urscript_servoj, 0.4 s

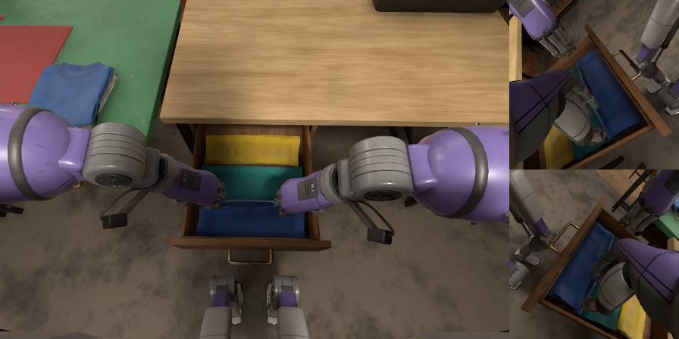R joints 79 58 -93 139 49 -58 -5, 265 -103 806, 5 -22 -97, 3 98 -22, 34, tips 15 23 124, 21 71 125, 4 71 125, -13 72 122. L joints 95 60 -108 136 55 -50 -8, 280 124 807, 5 22 -97, 0 98 22, 34, tips 15 -23 124, 21 -71 125, 4 -71 125, -12 -72 122. Torso joints 428. Base. Head 0 66. Camera 147 0 1286, 41 0 -91, 0 -100 0
servoj([1.3736, 1.0129, -1.6288, 2.4261, 0.8501, -1.0171, -0.0834]) # right
rq_move(166) # right
set_thumb([0.015, 0.023, 0.124]) # right
set_index([0.021, 0.071, 0.125]) # right
set_middle([0.004, 0.071, 0.125]) # right
set_ring([-0.013, 0.072, 0.122]) # right
servoj([1.6519, 1.0545, -1.8873, 2.3814, 0.9651, -0.8646, -0.1471]) # left
rq_move(166) # left
set_thumb([0.015, -0.023, 0.124]) # left
set_index([0.021, -0.071, 0.125]) # left
set_middle([0.004, -0.071, 0.125]) # left
set_ring([-0.012, -0.072, 0.122]) # left
set_torso([0.428])
set_base([0.000, 0.000, 0.0000])
set_head([0.0014, 1.1506])

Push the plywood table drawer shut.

servoj([1.3235, 1.1739, -1.6158, 2.4849, 0.8422, -0.8069, -0.1476]) # right
rq_move(165) # right
set_thumb([0.015, 0.022, 0.125]) # right
set_index([0.021, 0.071, 0.126]) # right
set_middle([0.004, 0.070, 0.125]) # right
set_ring([-0.012, 0.072, 0.122]) # right
servoj([1.7010, 1.2226, -1.8896, 2.3417, 1.2092, -0.7002, -0.4344]) # left
rq_move(165) # left
set_thumb([0.015, -0.022, 0.124]) # left
set_index([0.021, -0.071, 0.126]) # left
